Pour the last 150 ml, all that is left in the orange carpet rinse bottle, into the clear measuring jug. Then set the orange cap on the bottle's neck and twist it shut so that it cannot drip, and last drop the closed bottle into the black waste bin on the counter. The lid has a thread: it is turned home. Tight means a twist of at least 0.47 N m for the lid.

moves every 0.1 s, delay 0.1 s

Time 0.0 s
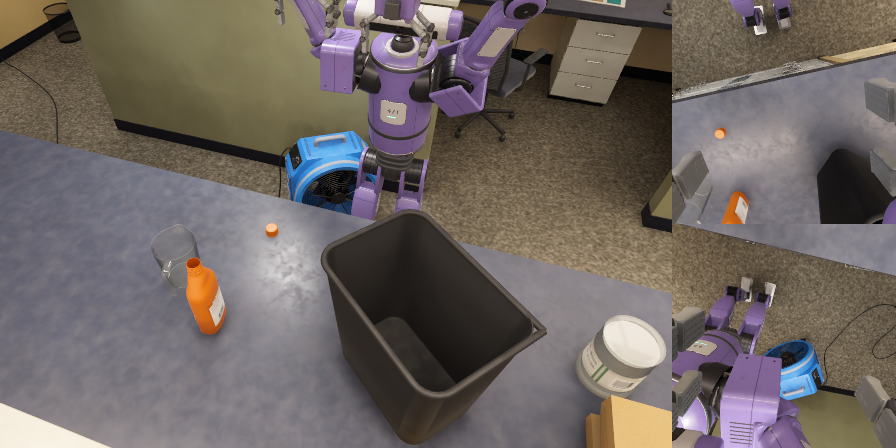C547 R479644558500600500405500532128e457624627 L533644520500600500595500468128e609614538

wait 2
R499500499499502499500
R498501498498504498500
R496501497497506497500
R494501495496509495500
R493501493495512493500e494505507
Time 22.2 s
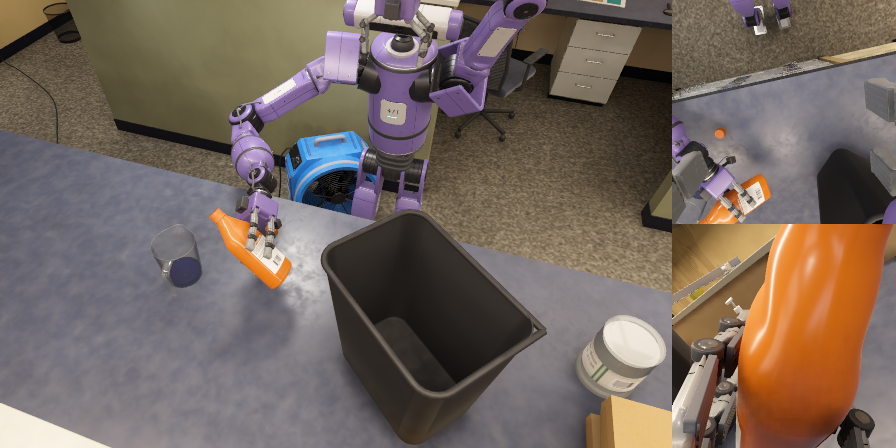C547 R445741445499512401430571509059e422738587 L533644520500600500595500468128e609614538

R520503509505493516500
R520504509505493516500
R521503509505494516500e492474497
R521503509504494516500e493474496
R521503510504493516500e495475496
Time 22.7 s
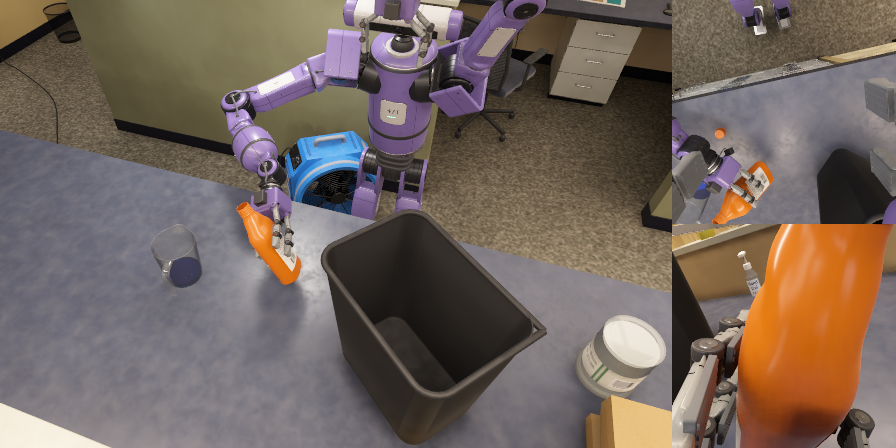C547 R455742449506520402412548505059e417726586 L533644520500600500595500468128e609615538

R520502510505493516500
R520503509505494516500
R520505509505494515500
R520505509505494515500
R518509508504494514500
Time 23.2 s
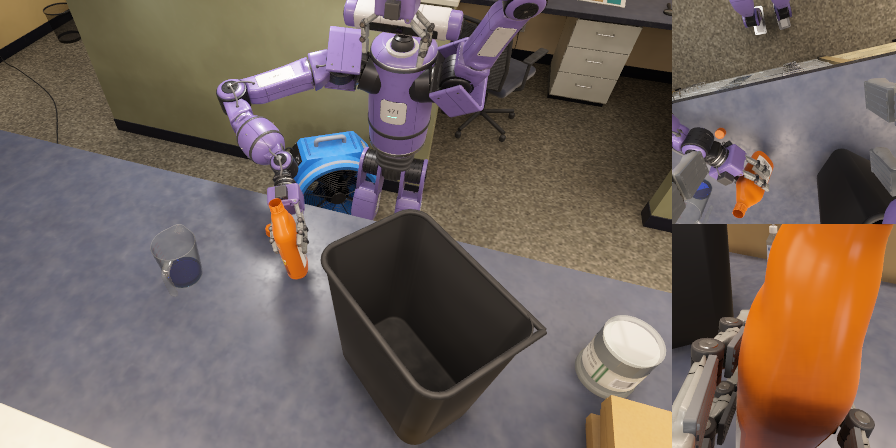C547 R467745455510532406401515495059e416714583 L533644520500600500595500468128e609615538

R516515507504495512500
R510522505502497507500
R504525501501499503500
R500520500
R500509500500500500540
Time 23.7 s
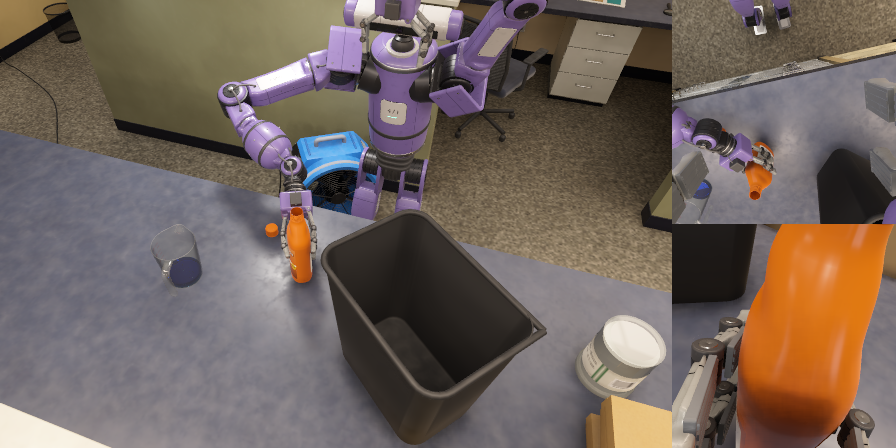C547 R473755457510538408401500489059e417714580 L533644520500600500595500468128e609615538

R500503500e500499500
hold
hold
hold
hold
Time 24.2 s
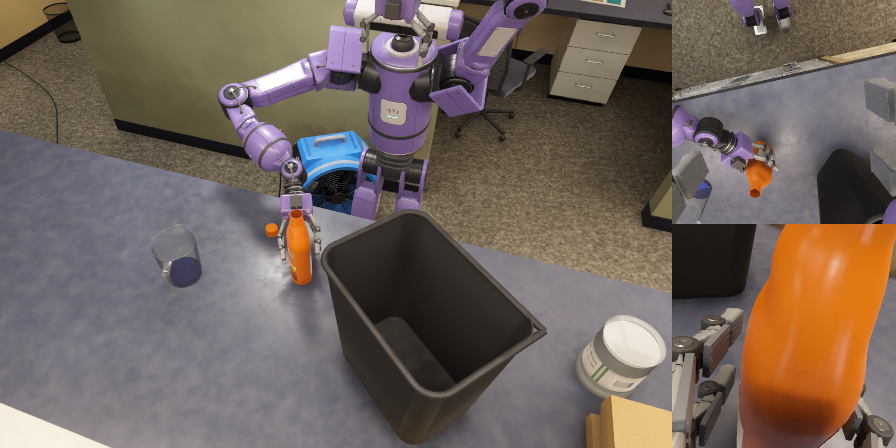C547 R473757458510537408401500489090e417716580 L533644520500600500595500468128e609614538

hold
hold
hold
hold
hold
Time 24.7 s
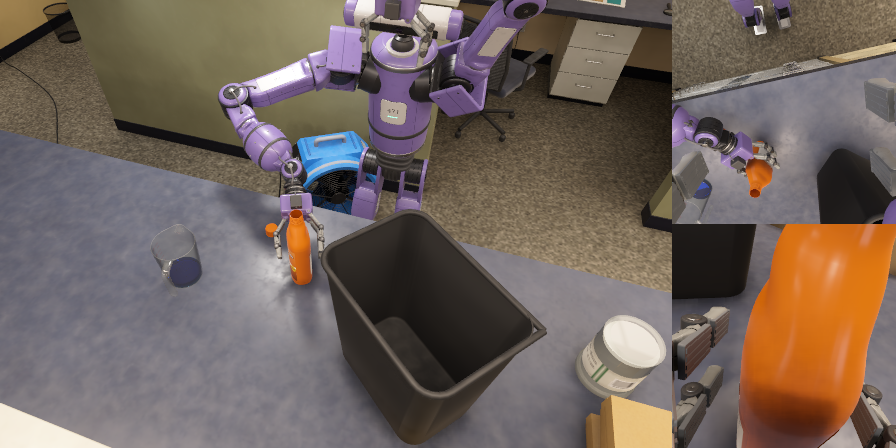C547 R473757458510537408401500489100e417715580 L533644520500600500595500468128e609614538

R498494511 L496511494501496504500e507509488
R497487525 L493523487502491508500e515515481
R496482536501499503500 L490535481503486512500e522519480
R494478541503497507500 L487541477504483516500e527524478
R491488538508493514500 L486546475506482517500e527528476
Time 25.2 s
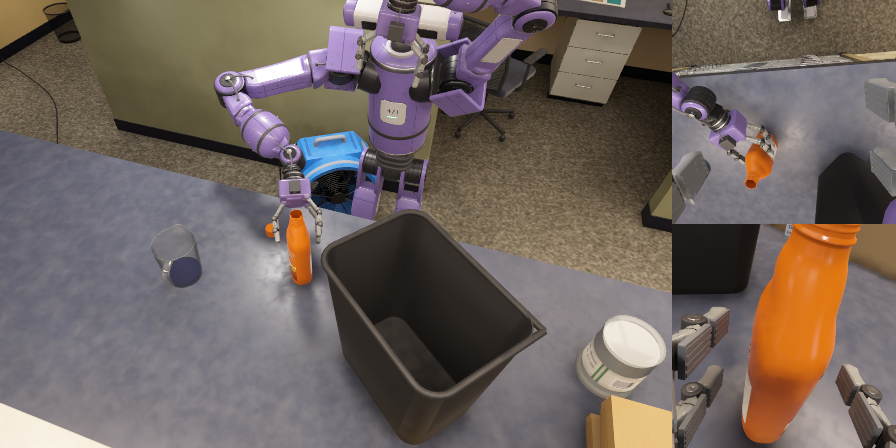C547 R472751467510538408401498489100e414709588 L530653515489599502597511480128e615620532

R489495527511489522500 L486545475508482517500e527526482
R489501517513486524500 L486545474509482516500
R490506511514485523500 L486545473511482516500
R490507509514484523500 L486545474512482516500
R490506509514483522468 L486545474513482515500e516526487
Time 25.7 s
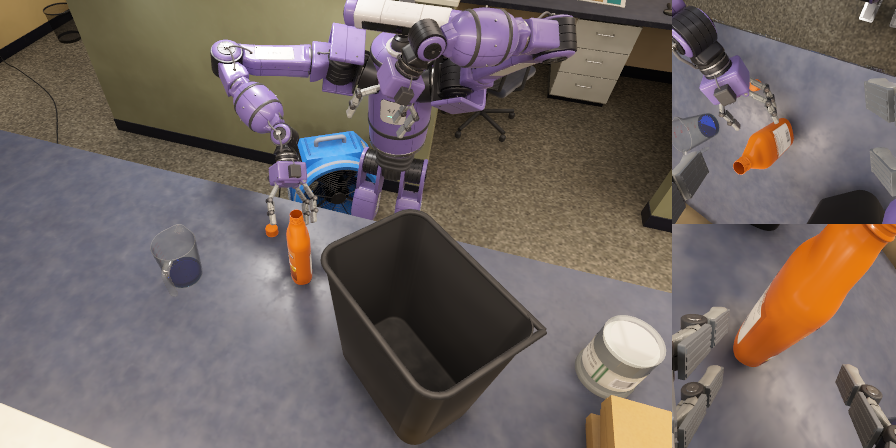C547 R466750482509561421415464462100e413687595 L521681499455589508588542522128e627634521

R491505509514481521500 L486545475514482515500e512524487
R490506509515480520500 L486544475515482515500e509526485
R490506509515480518500 L487543475516482515500e507528484
R490507509514479517500 L488543475517482514500
R490505508514478516500 L488540476517481513500
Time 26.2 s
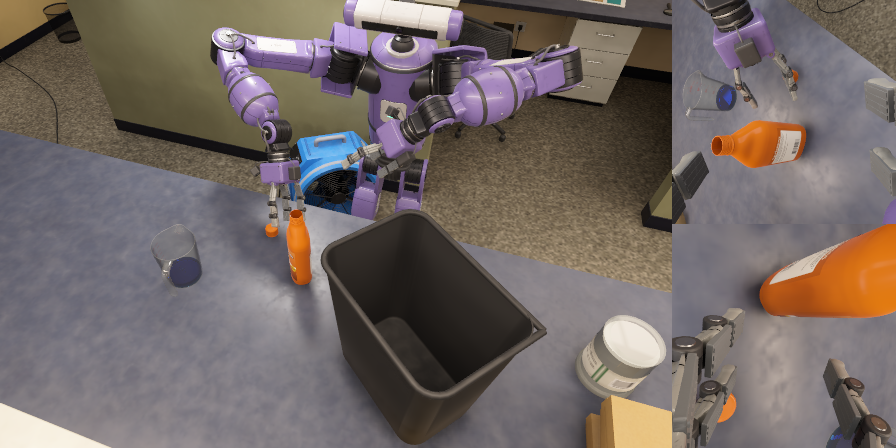C547 R460753487507582444453453425070e415676591 L513705486430570512560550562128e633649512

R490506509515477515500 L488539478517481513500
R491506509514476513500 L488538479517482513500
R490507509515476511500 L489537478518482513500
R490506509515475510500 L490535478518483513500
R491505509515474509500 L490535479518484513500
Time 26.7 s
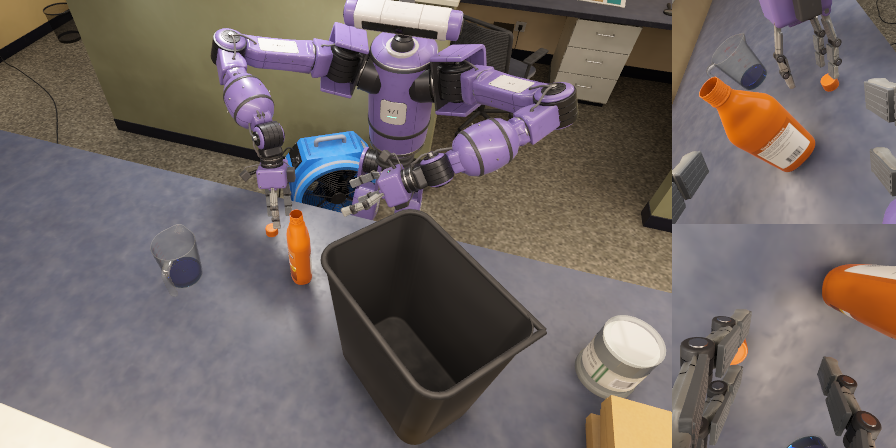C547 R455756492504596471504471404068e418673584 L506726473412548504522533592128e635668503

R490506509515474507500 L489535481519484514500
R490506509514475505500e507500482 L490533481518484514500
R492505508512480504500 L493527484515487511500
R495502505508486503500 L495519488510490508500
R498502503505492501500 L497511494505495505500
